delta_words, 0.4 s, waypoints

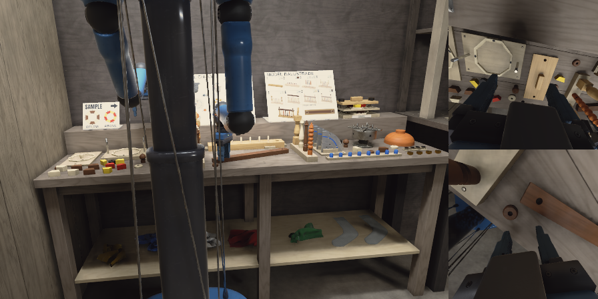R -12 433 1390, 0 100 0, 48 0 88, 47. L -424 255 1625, 0 100 0, 100 0 9, 94. Base. Camera 478, -1 27 96, 100 3 0

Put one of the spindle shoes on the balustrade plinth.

R left 4 down 1 ccw 19 L right 0 B500500500
